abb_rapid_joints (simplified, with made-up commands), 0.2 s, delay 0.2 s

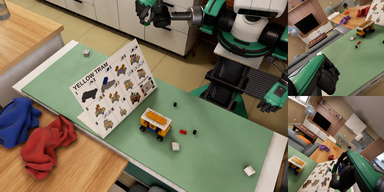R joints 106 47 -27 89 54 -103 18, 577 -343 436, 34 0 -94, 94 -2 34, 16, tips 17 25 107, 17 67 108, 6 45 62, -10 43 55, -22 42 50. L joints 100 69 -62 120 81 -81 49, 515 203 187, -5 -17 -99, -100 8 3, 0, tips 21 -44 80, 17 -47 124, 6 -44 74, -10 -40 66, -22 -39 59. Torso joints 148. Base. Camera 1292 96 1017, -53 -33 -78, -53 85 0
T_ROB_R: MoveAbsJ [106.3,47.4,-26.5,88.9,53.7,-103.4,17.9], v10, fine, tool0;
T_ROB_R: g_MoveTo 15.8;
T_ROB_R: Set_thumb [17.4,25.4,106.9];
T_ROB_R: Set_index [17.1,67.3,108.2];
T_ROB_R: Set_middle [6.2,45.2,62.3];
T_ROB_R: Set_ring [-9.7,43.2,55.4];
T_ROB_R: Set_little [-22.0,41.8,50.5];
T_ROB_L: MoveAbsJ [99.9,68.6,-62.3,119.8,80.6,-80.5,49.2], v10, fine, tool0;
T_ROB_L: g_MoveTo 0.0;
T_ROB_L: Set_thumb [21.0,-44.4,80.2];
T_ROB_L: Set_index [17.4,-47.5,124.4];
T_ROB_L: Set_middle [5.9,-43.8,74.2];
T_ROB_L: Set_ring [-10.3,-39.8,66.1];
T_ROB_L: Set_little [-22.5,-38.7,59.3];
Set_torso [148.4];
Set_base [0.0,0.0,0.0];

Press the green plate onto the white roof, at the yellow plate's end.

T_ROB_R: g_MoveTo 0.4;
T_ROB_R: Set_thumb [18.3,35.2,102.9];
T_ROB_R: Set_index [19.2,57.2,103.2];
T_ROB_R: Set_middle [6.2,44.4,62.8];
T_ROB_R: Set_ring [-9.8,43.4,55.3];
T_ROB_R: Set_little [-21.7,41.8,50.4];
T_ROB_L: MoveAbsJ [112.1,61.9,-74.8,123.0,77.6,-81.2,52.9], v300, fine, tool0;
T_ROB_L: Set_thumb [21.8,-44.6,80.6];
T_ROB_L: Set_index [17.3,-47.4,124.8];
T_ROB_L: Set_middle [5.8,-43.7,74.1];
T_ROB_L: Set_ring [-10.3,-39.8,66.0];
T_ROB_L: Set_little [-22.4,-38.7,59.2];
Set_base [0.2,0.0,0.0];
